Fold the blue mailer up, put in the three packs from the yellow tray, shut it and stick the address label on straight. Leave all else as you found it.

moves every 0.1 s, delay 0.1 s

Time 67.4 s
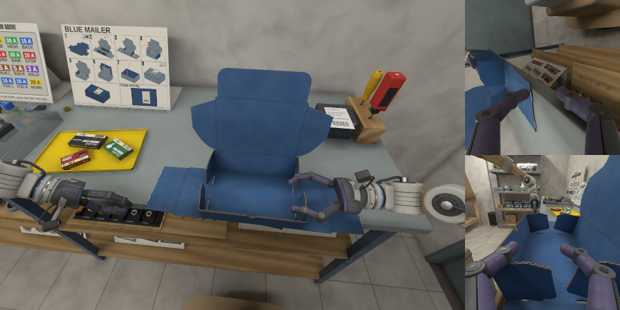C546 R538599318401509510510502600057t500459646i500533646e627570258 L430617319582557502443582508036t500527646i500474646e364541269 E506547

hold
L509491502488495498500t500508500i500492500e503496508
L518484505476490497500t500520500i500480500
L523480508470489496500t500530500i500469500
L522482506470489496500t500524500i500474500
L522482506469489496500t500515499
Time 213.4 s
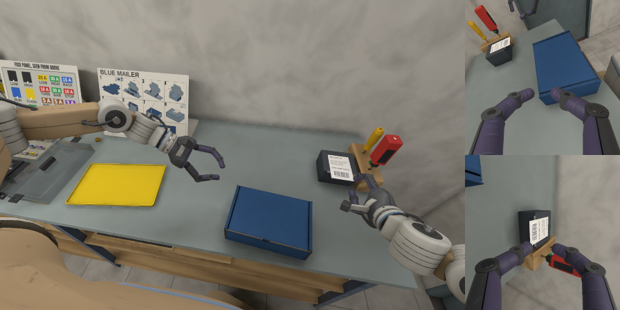C546 R592617335516546587511411545026t500478646i500521646e623564236 L489612345581557486470520407022t500520646i500481647e392552319 E525547

L499495495493495501500
R501499500502500499500
hold
hold
hold
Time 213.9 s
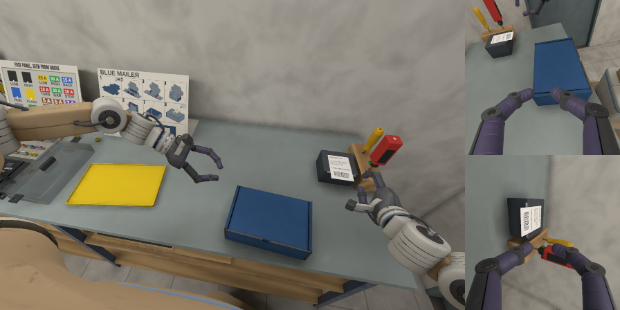C546 R595617336518542589508409541026t500478646i500521646e623564236 L489612344581557486474514404022t500520646i500481647e392552318 E525547

hold
R500499500 L501499499
R500500501
hold
L500499499
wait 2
R501514505
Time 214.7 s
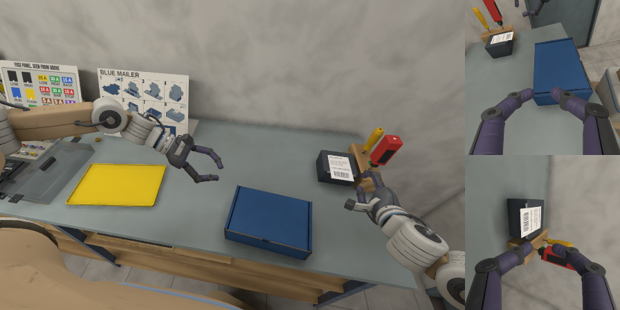C546 R595617337518542589508409541026t500478646i500521646e623565237 L489612344581557486474514405022t500520646i500481647e392552318 E525547

R502530512
R503539516
R503538517e476519516
R503532516e477515516
R503525517
